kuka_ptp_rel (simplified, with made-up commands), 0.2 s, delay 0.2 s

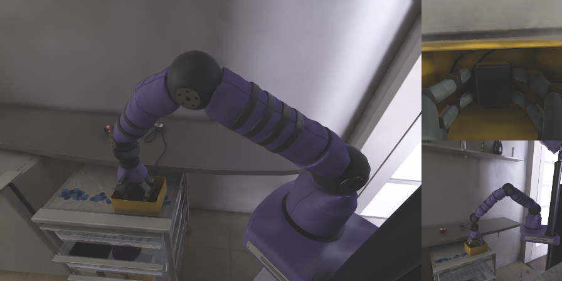R joints -48 56 -23 87 28 43 -30, 526 311 696, 0 0 -100, 72 69 0, 54, tips 18 -35 147, 18 35 146, -18 35 146, -18 -35 147. Torso joints 436. Camera 18 445 1281, 59 -56 -58, -66 -75 5

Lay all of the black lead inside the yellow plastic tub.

PTP_REL {A1 -0.43, A2 -2.19, A3 -0.66, A4 0.15, A5 -1.04, A6 1.97, A7 0.71}
GRIP(54.7)
